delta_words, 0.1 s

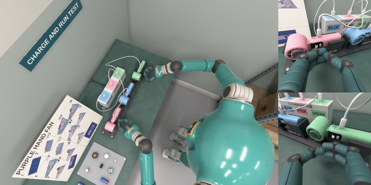R 44 961 482, -83 56 0, 0 -1 100, 0, tips 0 -6 129, 12 3 131, -12 3 130. L -104 949 157, -62 47 63, 71 0 70, 0, tips 0 4 144, 12 -4 146, -12 -6 146. Base. Camera 1012, 1 94 35, 100 -1 0

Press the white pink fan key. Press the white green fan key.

R left 1 down 1 tipaway 0t500501499i500500500m500500500 L right 0t500499500i500501500m500499500 B500500500
